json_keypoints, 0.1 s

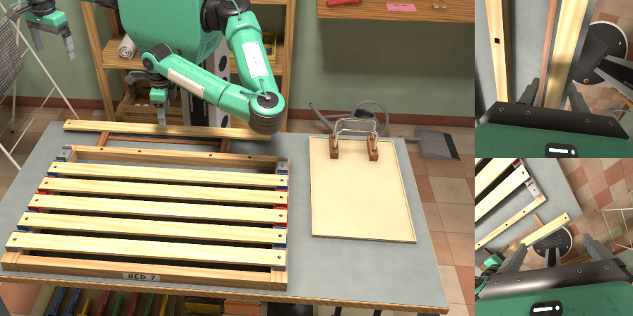R 486 -121 321, 0 0 -100, 0 -100 0, 110. L 347 133 84, 1 0 -100, -92 -38 0, 56. Base. Camera 1377 935 1012, -67 -35 -65, -46 89 0
{"right": {"points": [486.8, -121.2, 441.0, 486.6, -56.3, 321.0, 486.4, -186.3, 321.0]}, "left": {"points": [346.3, 133.5, 203.5, 311.8, 118.7, 83.3, 382.3, 147.7, 83.7]}, "base": [0.0, 0.0, 0.000]}

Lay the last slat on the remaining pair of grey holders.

{"right": {"points": [487.0, -120.8, 441.0, 486.6, -56.0, 320.9, 486.4, -186.0, 321.0]}, "left": {"points": [339.3, 129.0, 188.0, 304.3, 113.9, 68.0, 374.8, 142.9, 68.0]}, "base": [0.0, 0.1, 0.000]}
